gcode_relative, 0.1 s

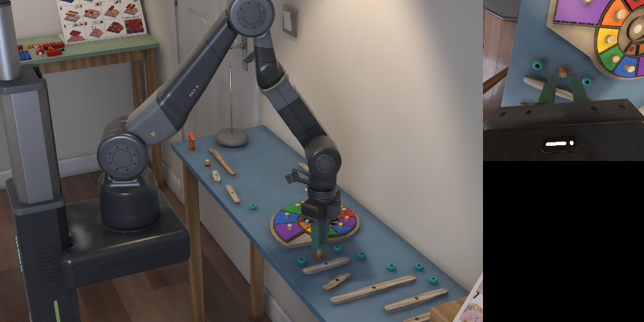R 464 -219 47, 0 1 -100, 86 52 0, 26. Base. Camera -278 -1510 981, 35 83 -44, 92 -39 -2

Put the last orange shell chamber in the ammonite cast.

G91 G1 X0.3 Y0.2 Z-5.9
